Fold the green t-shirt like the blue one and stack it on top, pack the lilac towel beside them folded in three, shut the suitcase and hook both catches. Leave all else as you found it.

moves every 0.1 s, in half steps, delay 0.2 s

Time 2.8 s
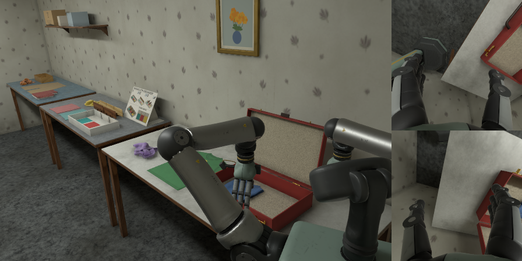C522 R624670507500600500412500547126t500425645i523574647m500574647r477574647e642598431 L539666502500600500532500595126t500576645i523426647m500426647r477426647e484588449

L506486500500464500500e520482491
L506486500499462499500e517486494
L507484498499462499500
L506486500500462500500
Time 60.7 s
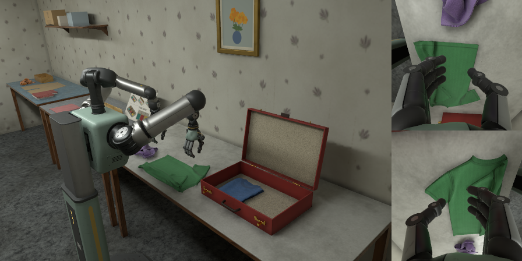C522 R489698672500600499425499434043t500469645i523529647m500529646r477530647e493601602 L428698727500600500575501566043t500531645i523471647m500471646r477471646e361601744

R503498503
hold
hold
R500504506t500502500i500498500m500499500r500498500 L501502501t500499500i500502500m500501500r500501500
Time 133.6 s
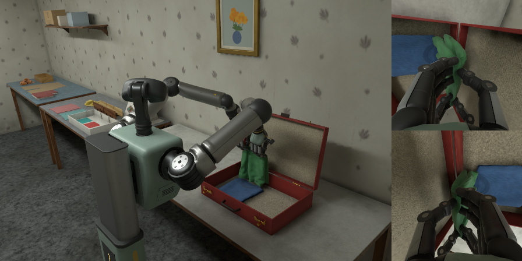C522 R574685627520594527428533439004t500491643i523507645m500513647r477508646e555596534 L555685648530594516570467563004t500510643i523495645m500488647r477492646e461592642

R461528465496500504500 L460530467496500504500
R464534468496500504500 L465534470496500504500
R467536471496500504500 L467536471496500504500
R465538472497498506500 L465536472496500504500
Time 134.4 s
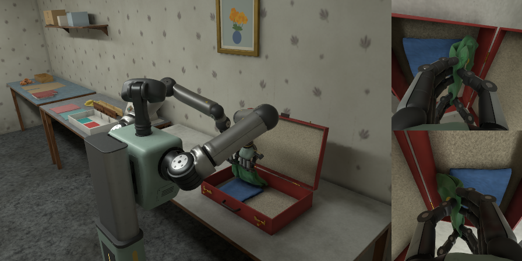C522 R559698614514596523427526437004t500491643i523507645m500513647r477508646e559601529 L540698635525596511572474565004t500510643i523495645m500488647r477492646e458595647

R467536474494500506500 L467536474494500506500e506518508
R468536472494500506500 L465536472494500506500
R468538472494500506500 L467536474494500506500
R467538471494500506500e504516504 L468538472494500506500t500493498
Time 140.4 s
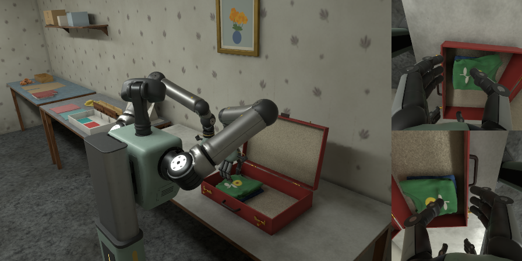C522 R534691589500600501425500434052t500465645i523534647m500534647r477534647e557593522 L506691629500600500575500566052t500536645i523466647m500466646r477466647e441587653

R494484466e498488473 L465484574e451496517
R495488468 L467488571e457514528
R497492472 L471492559e465522528
R497496477 L478496546
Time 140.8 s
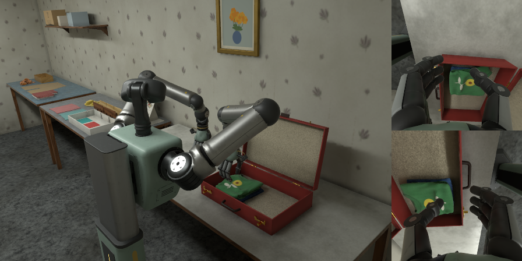C522 R533688582500600501425501434052t500464645i523534647m500534647r477534647e557591516 L498688644500600499575500566053t500536645i523466647m500466646r477466647e430587658

R498498482 L485496536
L492498517503500500500
hold
R497498497
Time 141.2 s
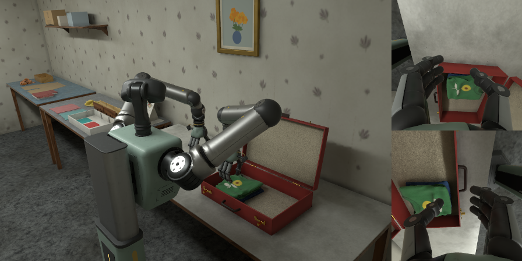C522 R533687579500600501425500434052t500464645i523534647m500534647r477534647e558591512 L495688652500600499575500566053t500536645i523466647m500466646r477466647e425589660

hold
R499498499
B500503500
B500508500
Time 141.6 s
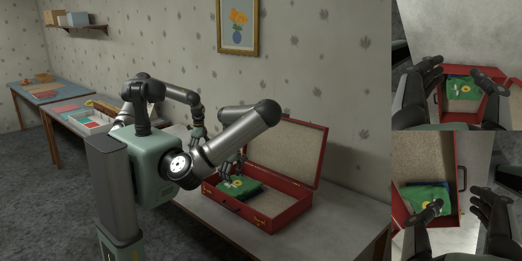C522 R533687579500600500425500434052t500464645i523534647m500534647r477534647e558591512 L495688652500600500575500566053t500536645i523466647m500466646r477466647e425589660

B500514500
B500520500
B500525500
B500531500
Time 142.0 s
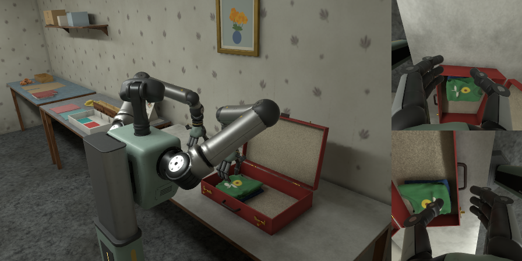C522 R530687582500600501425500434052t500464645i523534647m500534647r477534647e554591516 L492687655500600500575500566053t500536645i523466647m500466646r477466647e422589664

B499536500
B499540499
B500544499
B500550500
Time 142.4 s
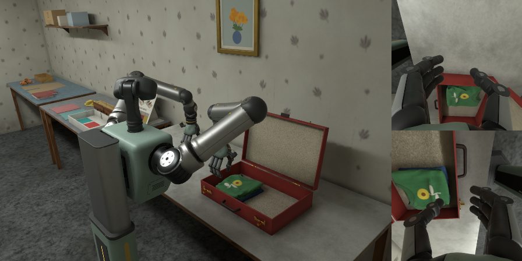C522 R519687594500600500425500434052t500464645i523534647m500534647r477534647e544591527 L482688667500600500575500566053t500536645i523466647m500466646r477466647e412589675

B499554500
B499557500
B500560500
B500565500
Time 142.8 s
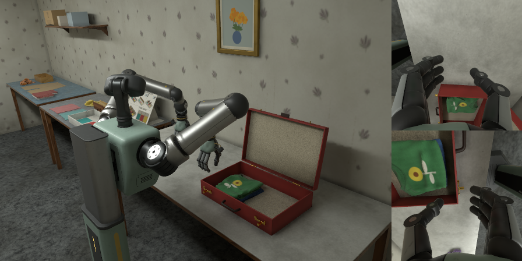C522 R504687611500600500425500434052t500464645i523534647m500534647r477534647e529591544 L466688684500600500575500566053t500536645i523466647m500466646r477466647e396589693

B499568499
B499569499
B499571500
B499573500
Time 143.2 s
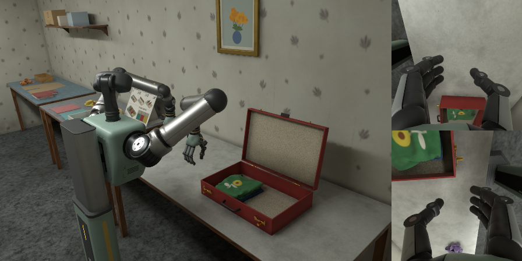C522 R485687632500600500425500434052t500464645i523534647m500534647r477534647e510591566 L447688706500600500576500565053t500536645i523466647m500466646r477466647e377589714

B500573500
L499498499 B500574500
B499573499
B499574499
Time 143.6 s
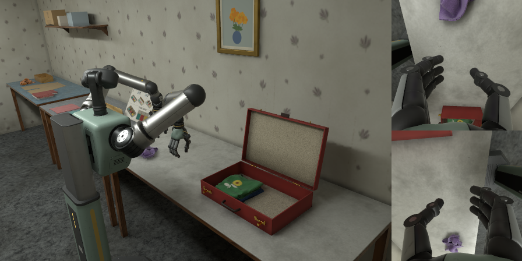C522 R463687657500600500425500434052t500464645i523534647m500534647r477534647e488591590 L426688730500600500576500566053t500536645i523466647m500466646r477466647e356589738

B499573500
B499571500
B499569500
B500567499
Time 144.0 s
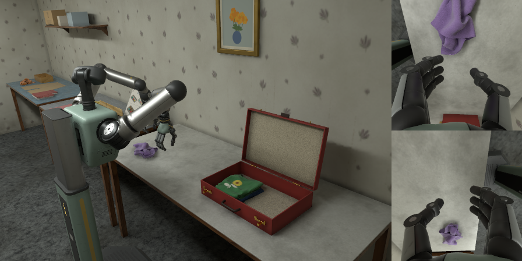C522 R442687680500600500425500434052t500464645i523534647m500534647r477534647e467591613 L405688754500600500576500565053t500536645i523466647m500466646r477466647e335589762

B500564500
B500562500
B499559500
B499556499
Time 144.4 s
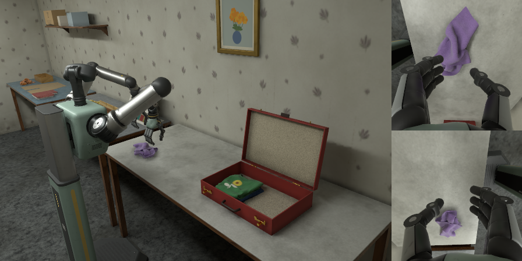C522 R424687702500600500424500434052t500464645i523534647m500534647r477534647e449591635 L386688775500600500576500565053t500536645i523466647m500466646r477466647e317589783

B499551499
B500547500
B500543500
B500537500
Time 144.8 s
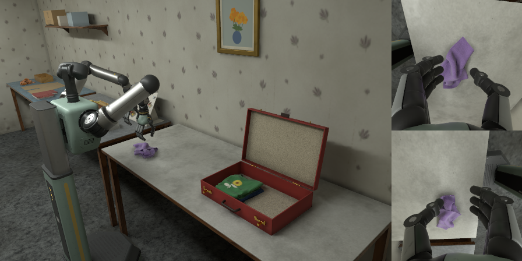C522 R408687719500600500424500435052t500464645i523534647m500534647r477534647e433591652 L371687792500600500576500565053t500536645i523466647m500466646r477466647e301589801

B500531500
B500527500
B500522500
B499516500
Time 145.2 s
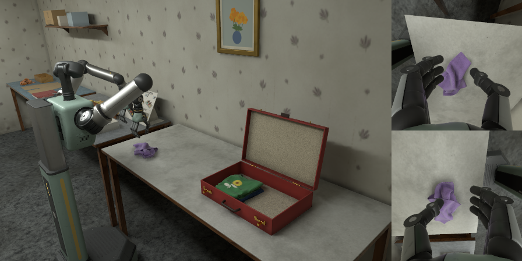C522 R399687730500600500424500435052t500464645i523534647m500534647r477534647e424591663 L362688803500600500576500565053t500536645i523466647m500466646r477466647e292589812

B499510500
B500505500
hold
hold
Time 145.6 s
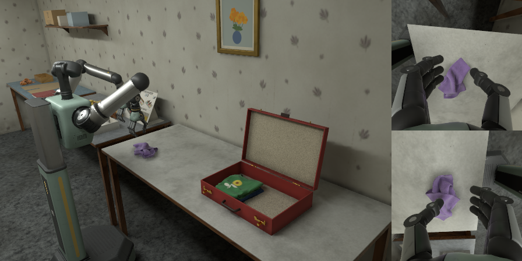C522 R395687733500600500424500435052t500464645i523534647m500534647r477534647e420591666 L358688807500600500576500565053t500536645i523466647m500466646r477466647e289589815

hold
hold
hold
R493502499501500499500t500503500i500497500m500497500r500497500 L500502497500504500500t500497500i500503500m500503500r500503500
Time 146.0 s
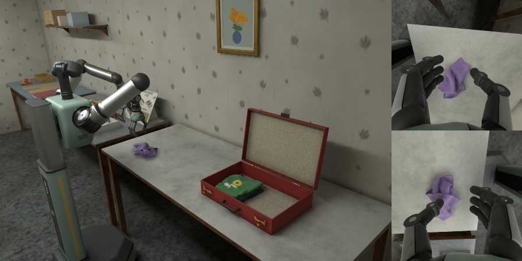C522 R396687733500600500424500435052t500464645i523534647m500534647r477534647e420591666 L359688806500600500576500565053t500536645i523466647m500466646r477466647e289589815

R489508500504498496500t500505500i500495500m500495500r500495500 L504508496500510500500t500495500i500505500m500505500r500505500
R483516503506498494500t500505500m500495500 L507512496500516500500i500505500r500505500e513516507
R477520503507496493500t500505500i500495500m500495500r500495500 L508516494500522500500t500495500i500504500m500505500r500505500e516524512
R473524505510496490500t500505500i500495500m500495500r500495500 L510520493500528500500m500501500r500502500e520522508
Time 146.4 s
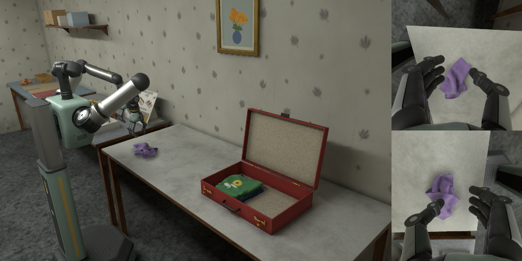C522 R394689733502600503425504434045t500468645i523530647m500531647r477530647e421591668 L360689806500600500580500560046t500533645i523470647m500470647r477470647e290590816

R469528506512496487500t500503500i500499500m500499500r500499500 L511524491501532499500t500499500m500501500r500502500e524514501
R468530505512494487500t500507498i500497499m500497499r500497499 L513526490501534499500t500498500i500502500m500501500
R469528503511494488500t500501500i500499500m500499500r500499500 L513526490500534500500i500501500
R470528505511496488500t500504499i500498500m500498500r500498500 L513524490500534500500t500499500
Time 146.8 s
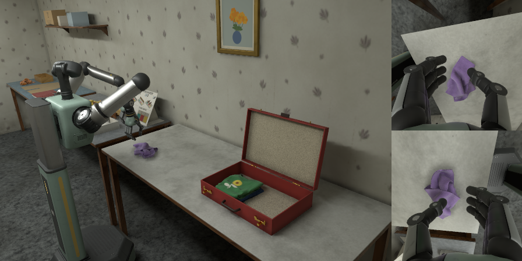C522 R388696735511599511428515432037t500472645i523527646m500527647r477527646e420592674 L362694805500600500592500540041t500530645i523472647m500472647r477472647e294594817

R475530506512494487500t500499500i500500501m500499500r500500501 L513524490500534500500
R476530508512494487500t500502500i500499500r500499500 L513526490500534500500e524518501
R477528506512494487500t500499500 L513526490501534499500e521528507
R480528506511494488500 L511524491501534499500e521524504
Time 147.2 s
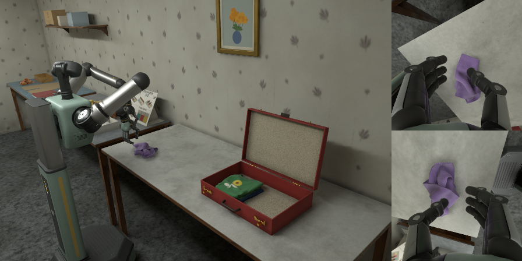C522 R383702737519596520433528431034t500474644i523526647m500525646r477526647e417593684 L366700803500600500599500515040t500529645i523473647m500472646r477473647e299596816

R485528507511496488500 L510524490500534500500
R487528507511496488500 L511526488501534501500
R489528506513496490500 L512526487501534501500
R490528507511496491500 L512524487501534501500
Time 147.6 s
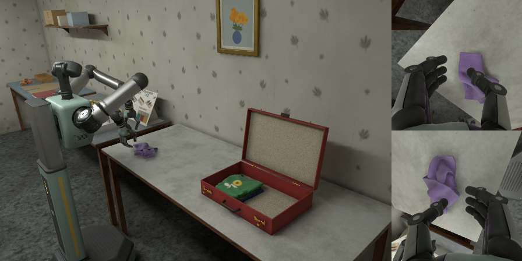C522 R379709739526592529438539432034t500473644i523525646m500525646r477525646e413597697 L368706801500600500599501489040t500529645i523473647m500472646r477473647e304600816

R490528507511494491500 L511524488503534503500
R490528507511494491500 L511524488503532503500e532520492
R489526506511496491500 L511526488501534501500e527528498
R492526506510496490500 L511526488501534501500e527524495
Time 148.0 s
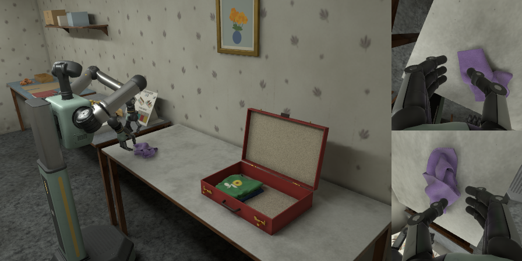C522 R378715741531587538444549433035t500473644i523525646m500525646r477525646e408602708 L371712799498600502593503464040t500529645i523473647m500472646r477473647e310602814

R492526506510496490500e457522556 L511524488503534503500
R493526507511496491500e446518556 L511524488503534503500
R494526506511496491500e443518553 L511524486501534501500
R494522503510496493500e453524543 L508520489500528503500e521522495
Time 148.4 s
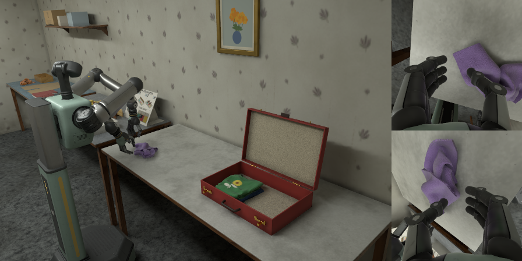C522 R376720743535583544448556435035t500473644i523525646m500525646r477525646e402606717 L374717797497600504583505444040t500529645i523473647m500472646r477473647e315605813

R496516501507496493500 L505516491501524501500e516530501
R499512501506496494500 L504512493501518501500e513524501
R499508501504498496500 L503508494501512501500e511512497
R499504499 L503504494500506500500
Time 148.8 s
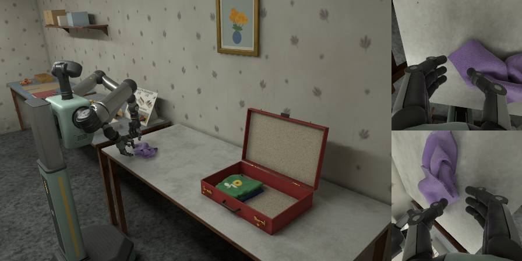C522 R376725744538578551454563438035t500473644i523525646m500525646r477525646e389612728 L375722795496600505568507427040t500529645i523473647m500472646r477473647e319610812

hold
hold
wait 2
R501500501 L501502499
R504502507 L504508499499500499500
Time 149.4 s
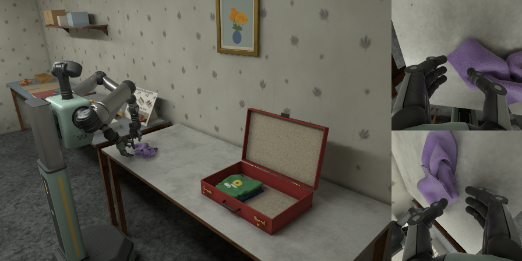C522 R376726744538577551455564438035t500473644i523525646m500525646r477525646e387613730 L376723795496600505566507425040t500529645i523473647m500472646r477473647e320611812

R509502511 L504518499
R512502517 L506522500497500497500
R515502520 L504524499
R513500518 L501524499
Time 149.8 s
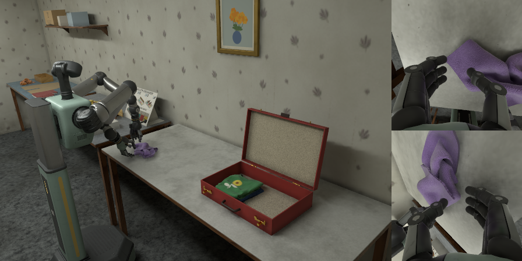C522 R377726747538577551455564438035t500473644i523525646m500525646r477525646e392613727 L377726795496600504566505425040t500529645i523473647m500472646r477473647e321613812

R513498518 L501522499500500497500
R513498518 L500522497
R512496514 L499518499
R507496510 L500514497
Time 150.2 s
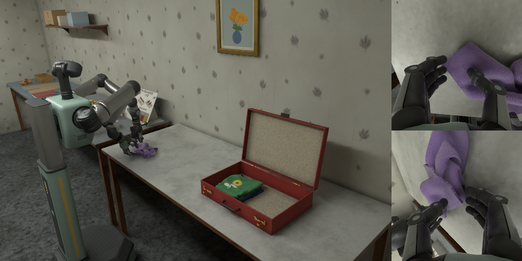C522 R381726752538577551455564438035t500473644i523525646m500525646r477525646e398612723 L378731795498600503566503425040t500529645i523473647m500472646r477473647e321617813

hold
hold
hold
L497506500496500499500
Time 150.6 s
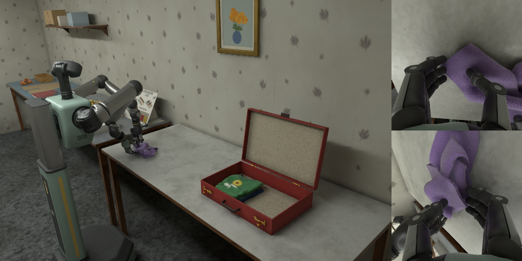C522 R382726754538577551455564438035t500473644i523525646m500525646r477525646e400611721 L378733795499600503566503425038t500528644i523473647m500472646r477473647e322618813

L496506501493500496500t500502501
L496504501496500496500
hold
Lt500502501
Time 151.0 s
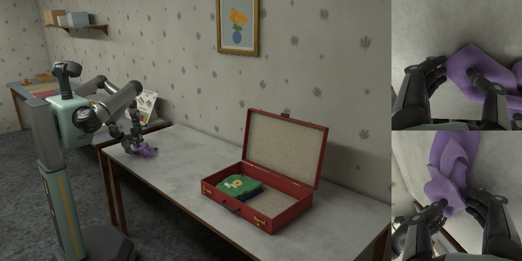C522 R382726754538577551455564438035t500473644i523525646m500525646r477525646e400612721 L378733795501600499566498425038t500528645i523473647m500472646r477473647e319619816

Lt500502501
Rt500501500i500499500m500499500r500499500 Lt500500501i500502500m500501501r500502500
Rt500504500i500495500m500495500r500495500 L499504499t500496500i500506500m500505500r500506500
Rt500508500i500492500m500492500r500492500 Lt500492500i500509500m500508500r500509500
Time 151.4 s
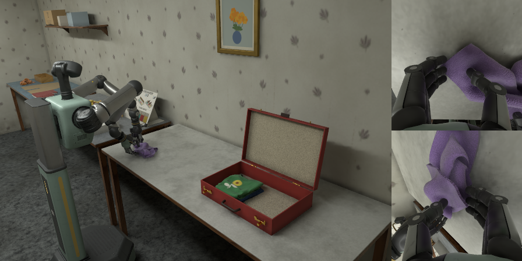C522 R382726754538577551455564438035t500473644i523525646m500525646r477525646e400611721 L378733795502600499566498425038t500528645i523473647m500473646r477473647e319619816

Rt500510500i500489500m500490500r500489500 Lt500489500i500506500m500511500
Rt500501500i500499500m500499500r500499500 L497506497503500503500t500495500i500506500m500505500r500506500
R499498499t500505498i500498499m500498499r500498499 Lt500495500i500505500m500505500r500505500
Rt500501500i500498500m500498500r500498500 Lt500498500i500501500m500501500r500501500
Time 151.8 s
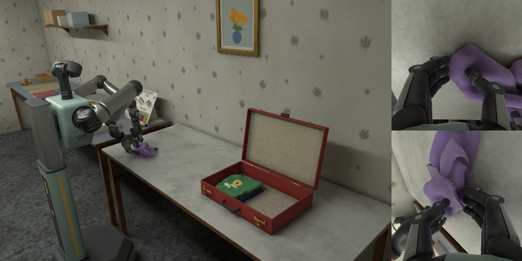C522 R382726754538577551455564438019t500480644i523517647m500517646r477517647e400611721 L378733795502600499566498425024t500522645i523480647m500481647r477481647e319618815

Rt500503500i500496500m500496500r500496500 L494506500501500504500t500494498i500502499m500504499r500503499
R499496499t500502501 Lt500490497i500504498m500505498r500505498
Rt500503501m500497500 L496506499503498503500t500489496i500505498m500506498
Rt500501500m500499500 Lt500492498
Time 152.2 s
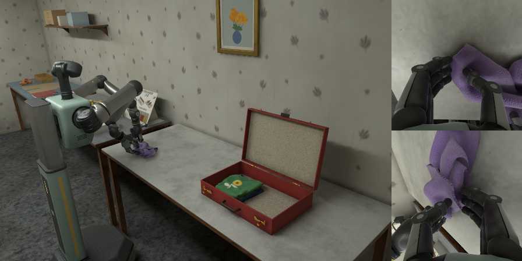C522 R382726754538577551455564438016t500482644i523515646m500515646r477515646e400611721 L378733795501600499566499425017t500519644i523484646m500484646r477484646e320619815

Rt500506498i500496499m500497499r500497499 L497504497503500503500i500503499r500503499
Rt500499500i500501500m500501500r500501500 Lm500503500
Rt500503499i500499500m500499500r500499500 Lt500497500i500502500
Rt500506498i500498499m500497499r500497499 Li500502500r500502500
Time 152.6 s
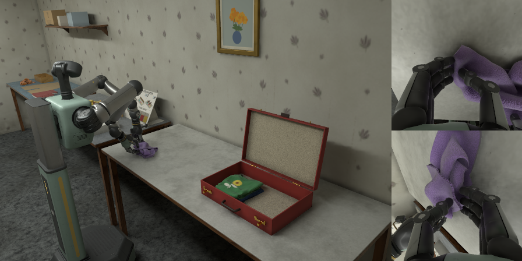C522 R382726754538577551455564438010t500486644i523513646m500513646r477513646e400611721 L378733795500600501566501425006t500511642i523487645m500487645r477488645e321619814

Rt500509497i500496499m500495499r500496499
Ri500496499r500496499 Lt500499500i500501500
Ri500497499 Lt500501501i500500501m500501500r500500501
hold
